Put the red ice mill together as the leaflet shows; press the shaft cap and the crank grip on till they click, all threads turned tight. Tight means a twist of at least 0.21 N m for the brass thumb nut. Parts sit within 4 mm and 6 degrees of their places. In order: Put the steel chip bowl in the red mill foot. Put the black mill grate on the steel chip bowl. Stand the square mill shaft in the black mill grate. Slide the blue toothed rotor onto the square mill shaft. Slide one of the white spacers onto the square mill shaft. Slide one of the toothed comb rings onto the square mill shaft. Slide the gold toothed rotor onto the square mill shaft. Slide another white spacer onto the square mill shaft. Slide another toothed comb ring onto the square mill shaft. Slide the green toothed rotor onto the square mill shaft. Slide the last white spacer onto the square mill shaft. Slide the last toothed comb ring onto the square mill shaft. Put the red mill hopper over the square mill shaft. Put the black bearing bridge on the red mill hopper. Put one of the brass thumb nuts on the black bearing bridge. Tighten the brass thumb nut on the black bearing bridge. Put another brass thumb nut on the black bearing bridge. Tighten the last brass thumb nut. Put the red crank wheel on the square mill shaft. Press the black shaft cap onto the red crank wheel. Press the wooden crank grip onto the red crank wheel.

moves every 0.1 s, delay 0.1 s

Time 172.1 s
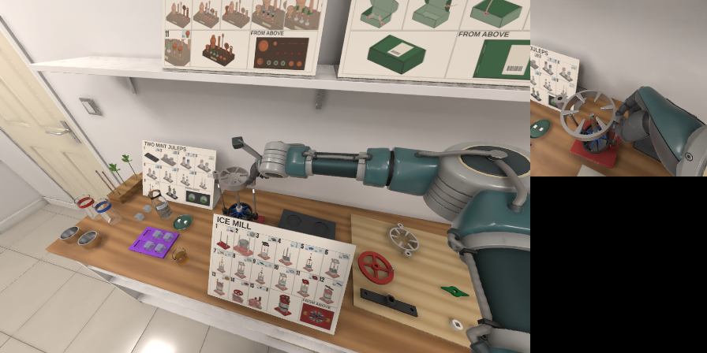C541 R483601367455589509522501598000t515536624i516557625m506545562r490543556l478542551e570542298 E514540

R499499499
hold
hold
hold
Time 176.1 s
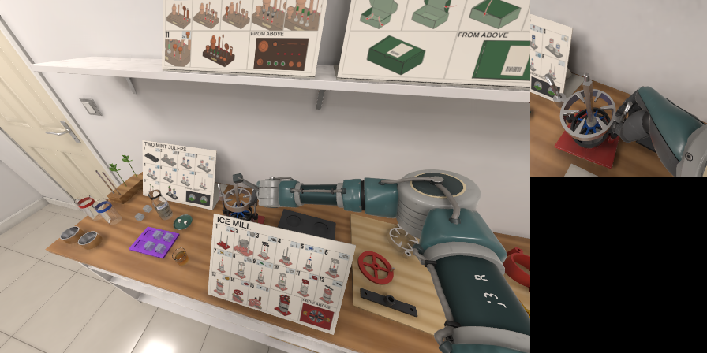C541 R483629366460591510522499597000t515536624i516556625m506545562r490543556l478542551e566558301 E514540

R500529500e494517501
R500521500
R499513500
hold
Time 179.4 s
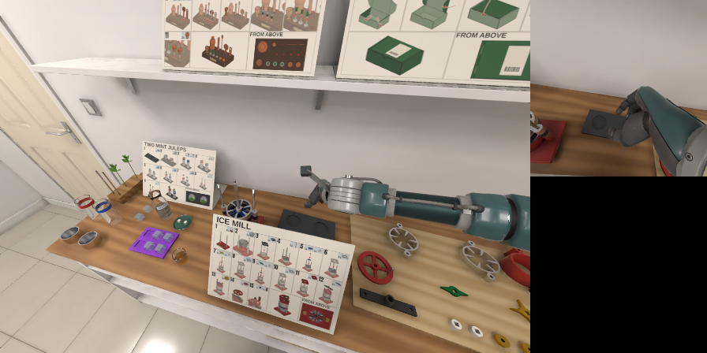C541 R536611352466592522550498587017t515525624i515569626m507543575r490540566l478539560e601545274 E514540

R548483484500507499500e523494460
R548483484499507499500e521496459
R548483484500508499500e520498457
R547484483500508499500e516500459
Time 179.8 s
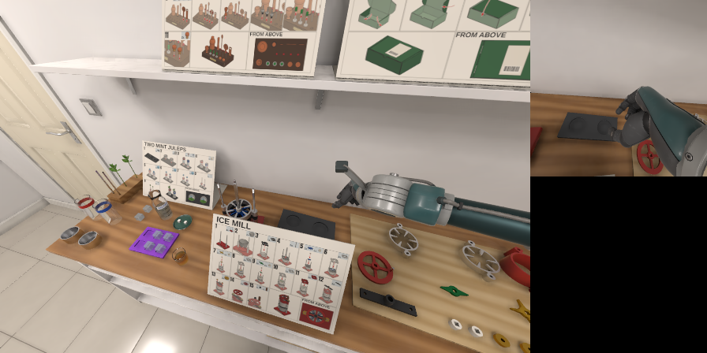C541 R556604347470592525559498581017t515525624i515569626m507543575r490540566l478539560e611542258 E514540

R547483483500507499500e514503459
R546483483499507500500e512503459
R540486485499507500500
R530489489500505499500
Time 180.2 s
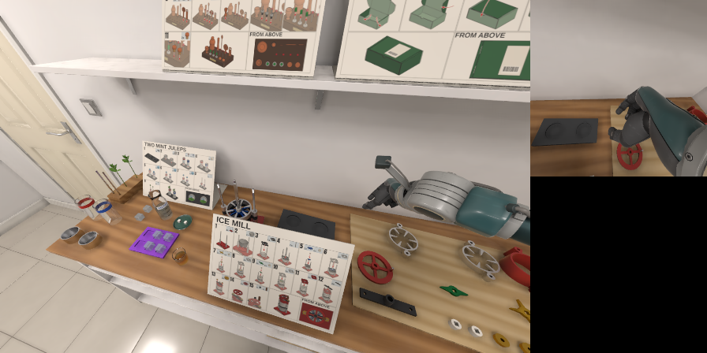C541 R576598340472592528567498574017t515525624i515569626m507543575r490540566l478539560e617543241 E514540

R518493493500503499500
R507497497
hold
hold
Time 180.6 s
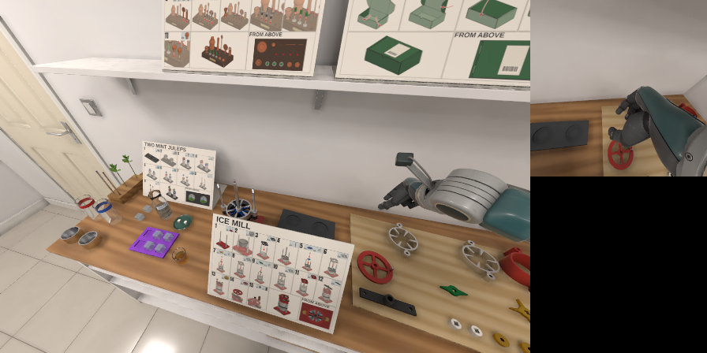C541 R583596338474592529570498572017t515525624i515569626m507543575r490540566l478539560e618544234 E514540

hold
R498501499
R499505499e500506499
R499512499e500513499
R499519499e500519499
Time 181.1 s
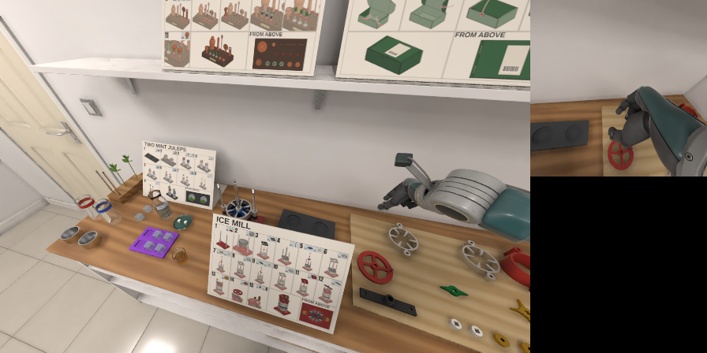C541 R583596338474592529570497572017t515525624i515569626m507543575r490540566l478539560e618544234 E514540

R498524499e500523499
R498526499e500525499
R498525499e500525499
R499524499e500525499
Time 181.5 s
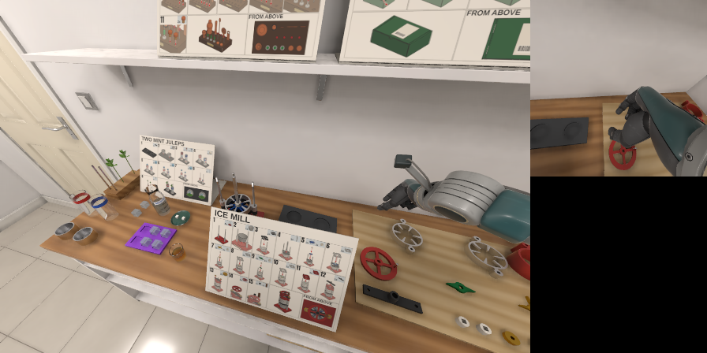C541 R583597338474592529570498572017t515525624i515569626m507543575r490540566l478539560e618544234 E514540

R499524499e500525499
R499523499e500525499
R498523499e500525499
R498523499e500525499
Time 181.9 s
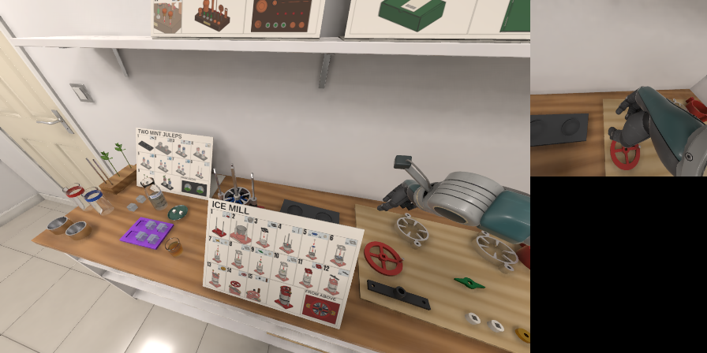C541 R583597338474592529570498572017t515525624i515569626m507543575r490540566l478539560e618544234 E514540

R499523499e500525499
R499523499e500525499
R499523499e500525499
R498520499e500524499
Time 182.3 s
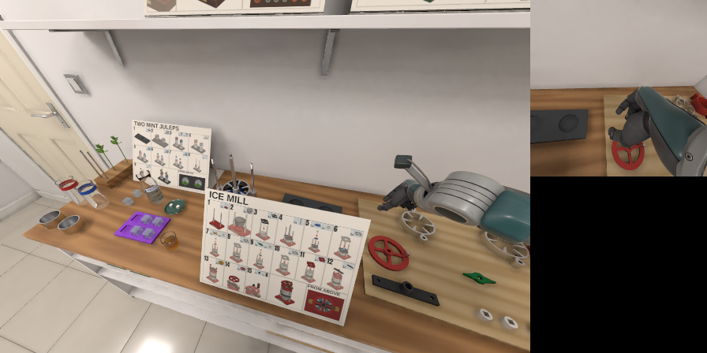C541 R583597338474592529570497572017t515525624i515569626m507543575r490540566l478539560e618544234 E514540

R499514500e500521499
R499507500
hold
R498500499
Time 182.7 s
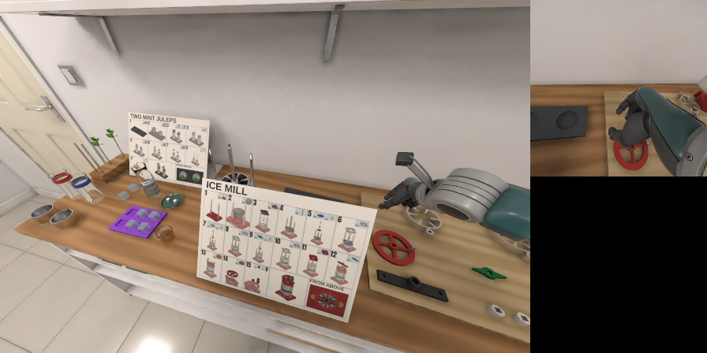C541 R583596338474592529570498572017t515525624i515569626m507543575r490540566l478539560e618544234 E514540

hold
hold
hold
E490504
E466513
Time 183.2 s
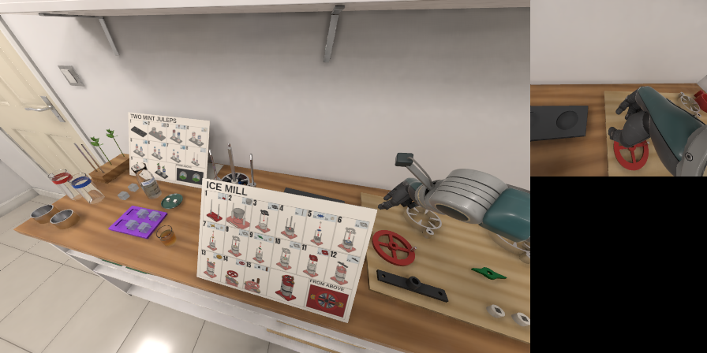C541 R583596338474592529570498572017t515525624i515569626m507543575r490540566l478539560e618544234 E514540

E436524
E416531
E418530
E442521
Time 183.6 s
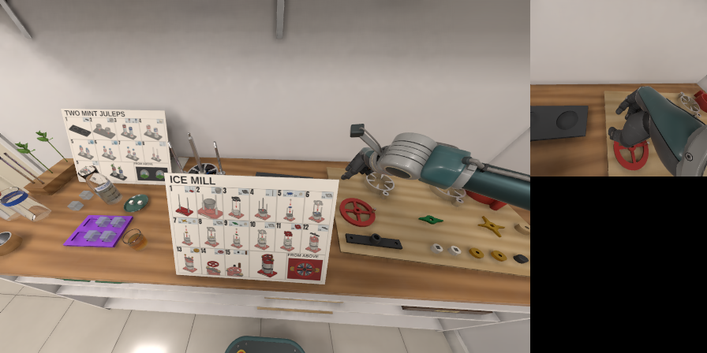C546 R554594357468592521550498586017t515525624i515569626m507543575r490540566l478539560e613542265 E500545

hold
hold
hold
hold
